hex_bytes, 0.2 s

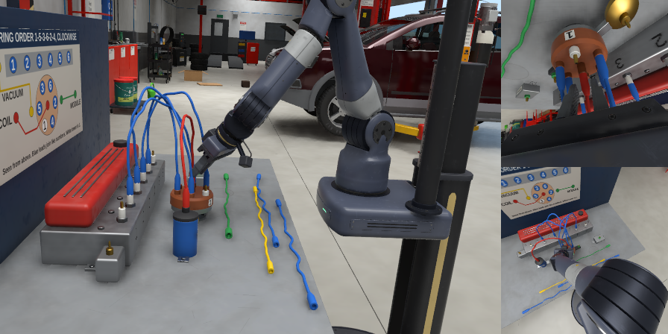R -114 340 1147, -56 77 29, -45 1 -89, 24. Base. Camera 1293, 2 27 96, 100 -6 0

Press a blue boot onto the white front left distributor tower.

8257DE6707BB8597AFC93800800800
